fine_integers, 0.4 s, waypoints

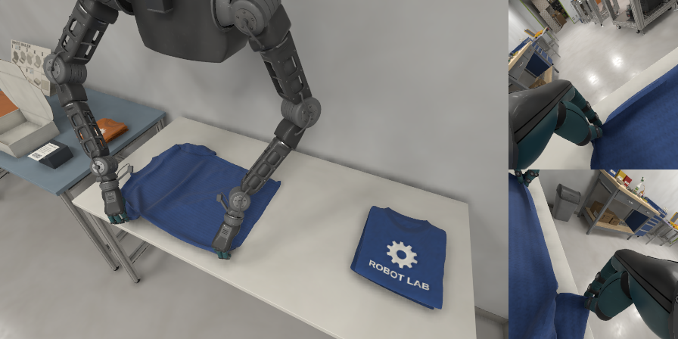R 371 -148 856, 0 1 -100, 71 70 0, 0, tips 15 37 123, 22 48 125, 5 44 124, -13 47 121. L 307 253 831, 1 0 -100, -100 1 -1, 0, tips 16 -39 124, 21 -53 126, 2 -47 125, -13 -47 122. Base. Camera 725 602 1745, -64 -34 -69, -46 89 0
37114,-14803,85567,-12108,-28908,-126,0,1522,3685,12261,2159,4810,12496,498,4376,12386,-1253,4715,12144,30651,25324,83146,-22037,22306,-182,0,1647,-3937,12414,2131,-5266,12630,236,-4660,12502,-1292,-4669,12160,0,0,0

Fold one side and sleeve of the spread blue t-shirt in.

38881,-16316,86510,-14951,-27553,-142,0,2002,6803,10658,1836,2704,11360,547,3528,11863,-1248,4738,12115,30659,25330,83144,-22034,22304,-178,0,2022,-7568,10434,1884,-2761,11392,505,-3720,11905,-1291,-4662,12160,0,2,0
